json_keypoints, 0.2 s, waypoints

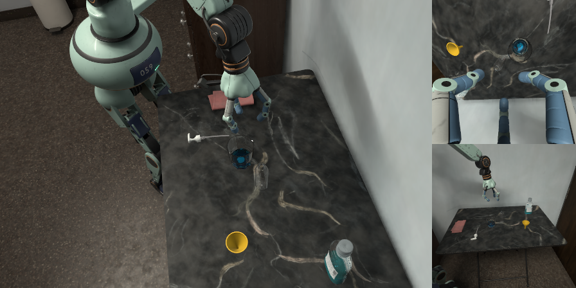R 571 -112 965, 19 -10 -98, 1 99 -10, 65, tips 0 -47 146, 32 19 145, -32 19 145. Camera 938 -611 1692, -42 43 -80, 80 59 -10
{"arm": {"points": [548.7, -100.0, 1082.8, 570.7, -154.3, 969.8, 571.1, -69.9, 961.2], "thumb": [0.0, -46.7, 146.1], "index": [32.3, 18.5, 145.1], "middle": [-32.3, 18.5, 145.1]}}

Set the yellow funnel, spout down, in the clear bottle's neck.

{"arm": {"points": [561.9, -144.2, 1062.7, 587.7, -209.7, 953.2, 588.6, -109.3, 940.1], "thumb": [0.0, -48.8, 146.4], "index": [42.2, 24.3, 146.7], "middle": [-42.3, 24.3, 146.7]}}
